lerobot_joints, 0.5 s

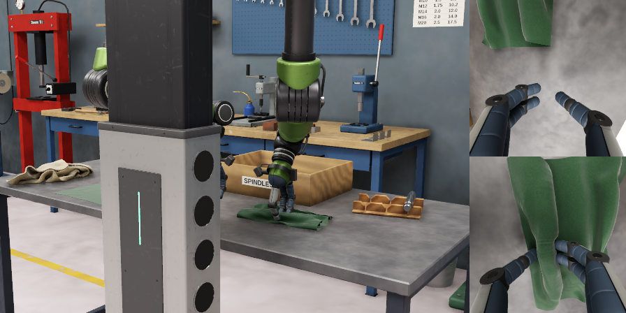R joints -33 2 76 17 -111 28, 331 -25 20, 3 0 -100, 99 11 3, 24, tips 0 -22 144, 12 19 146, -12 19 146. L joints -14 -24 106 8 -109 17, 270 166 57, 21 1 -98, -98 -3 -21, 23, tips 0 21 146, 12 -19 146, -12 -19 146. Torso joints 840. Base. Camera -1011 -862 458, 79 59 -17, 60 -80 0
{"right_j1.pos": -32.9, "right_j2.pos": 1.5, "right_j3.pos": 75.7, "right_j4.pos": 17.1, "right_j5.pos": -111.3, "right_j6.pos": 28.1, "right_grip.pos": 19, "right_thumb_x.pos": 0.0, "right_thumb_y.pos": -21.7, "right_thumb_z.pos": 144.1, "right_index_x.pos": 11.5, "right_index_y.pos": 18.6, "right_index_z.pos": 146.5, "right_middle_x.pos": -11.5, "right_middle_y.pos": 19.1, "right_middle_z.pos": 146.4, "left_j1.pos": -14.3, "left_j2.pos": -23.6, "left_j3.pos": 106.0, "left_j4.pos": 8.0, "left_j5.pos": -109.4, "left_j6.pos": 16.9, "left_grip.pos": 18, "left_thumb_x.pos": 0.0, "left_thumb_y.pos": 20.5, "left_thumb_z.pos": 145.7, "left_index_x.pos": 11.5, "left_index_y.pos": -19.1, "left_index_z.pos": 146.4, "left_middle_x.pos": -11.5, "left_middle_y.pos": -19.5, "left_middle_z.pos": 146.4, "t1.pos": 839.6, "forward.pos": 0.0, "left.pos": 0.0, "turn_left.pos": 0.0}

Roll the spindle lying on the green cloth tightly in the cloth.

{"right_j1.pos": -32.9, "right_j2.pos": 1.6, "right_j3.pos": 75.5, "right_j4.pos": 17.1, "right_j5.pos": -111.2, "right_j6.pos": 28.1, "right_grip.pos": 31, "right_thumb_x.pos": 0.0, "right_thumb_y.pos": -30.5, "right_thumb_z.pos": 146.4, "right_index_x.pos": 11.5, "right_index_y.pos": 26.1, "right_index_z.pos": 146.5, "right_middle_x.pos": -11.5, "right_middle_y.pos": 26.0, "right_middle_z.pos": 146.5, "left_j1.pos": -14.3, "left_j2.pos": -23.6, "left_j3.pos": 106.1, "left_j4.pos": 8.0, "left_j5.pos": -109.4, "left_j6.pos": 16.9, "left_grip.pos": 18, "left_thumb_x.pos": 0.0, "left_thumb_y.pos": 21.3, "left_thumb_z.pos": 145.8, "left_index_x.pos": 11.5, "left_index_y.pos": -19.9, "left_index_z.pos": 146.3, "left_middle_x.pos": -11.5, "left_middle_y.pos": -19.0, "left_middle_z.pos": 146.3, "t1.pos": 839.4, "forward.pos": 0.1, "left.pos": 0.0, "turn_left.pos": 0.0}
